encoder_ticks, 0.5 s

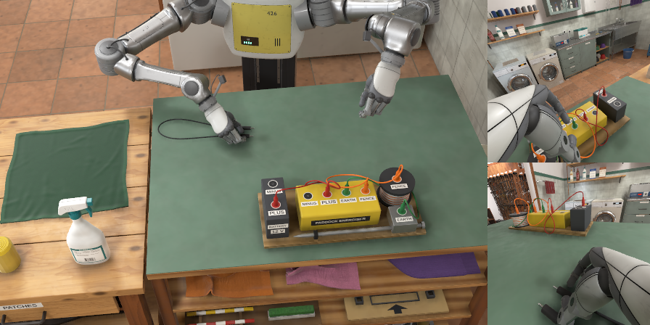R joints 67 61 -73 130 48 -41 95, 559 -13 10, -18 59 -79, 95 30 0, 8, tips 17 34 122, 19 68 123, 7 47 80, -11 44 71. L joints 103 81 -74 88 106 -66 41, 704 351 296, 1 -38 -93, -100 0 0, 11, tips 16 -31 122, 18 -70 124, 7 -47 80, -11 -43 71. Torso joints 557. Base. Camera 1958 244 1459, -66 -12 -74, -14 99 -4
2810,2737,1222,3531,2590,1581,3127,8,17,34,122,19,68,123,7,47,80,-11,44,71,3219,2969,1204,3055,3258,1292,2516,11,16,-31,122,18,-70,124,7,-47,80,-11,-43,71,557,0,0,2048

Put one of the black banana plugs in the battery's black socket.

2799,2734,1221,3529,2578,1583,3127,7,17,35,122,19,67,123,6,47,81,-11,44,72,3219,2969,1204,3054,3258,1292,2516,11,16,-31,122,18,-70,124,7,-47,80,-11,-43,71,557,0,0,2048
